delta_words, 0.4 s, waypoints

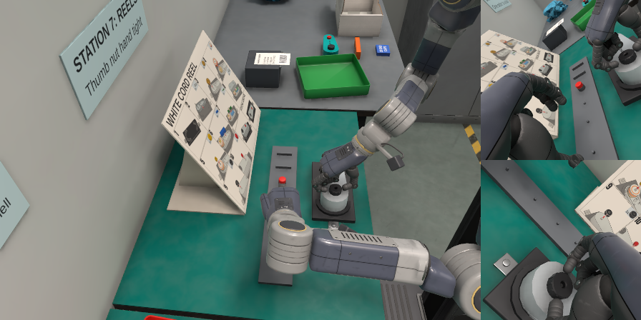R 193 737 651, 0 100 1, -100 0 -10, 22, tips 17 21 107, 17 72 107, 7 44 64, -10 43 57, -22 42 52. L 62 672 522, 0 94 34, -1 34 -94, 65, tips 15 -7 125, 24 -87 126, 7 -86 125, -10 -40 66, -21 -39 60. Base. Camera 794, -4 69 73, 100 6 0

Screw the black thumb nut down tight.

R right 2 near 2 ccw 48 tipright 1 close 1t500500500i500499500m500499509r500498507l501497506 L near 1 open 1t500500500i500500500m500500500r500500499l500499499 B499500500
